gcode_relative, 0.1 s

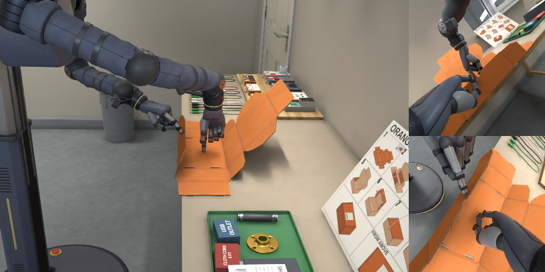R 549 -52 885, -3 -52 -85, 6 85 -52, 0, tips 33 78 95, 29 110 121, 5 40 64, -10 38 59, -22 38 54. L 411 57 883, 38 -14 -91, -86 31 -41, 0, tips 32 -78 95, 29 -108 122, 6 -40 64, -10 -37 59, -22 -37 55. Base. Camera 524 -1392 1505, 1 92 -40, 100 0 3

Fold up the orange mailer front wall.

T2 G91 G1 X6.6 Y-0.3 Z-5.4 A1.0 B3.1 C0.1 S0.0
